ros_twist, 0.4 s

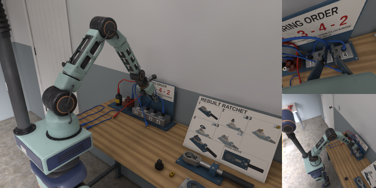R 673 -16 163, 64 1 -77, -1 -100 -2, 14. Base. Camera -338 -742 737, 70 59 -40, 65 -76 1

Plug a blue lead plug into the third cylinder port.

twist: {linear: {x: 0.006, y: 0.001, z: -0.032}, angular: {x: 0.00, y: 0.00, z: 0.00}}
gripper: {position: 0.000}
cmd_vel: {linear: {x: 0.000, y: 0.000}, angular: {z: 0.000}}
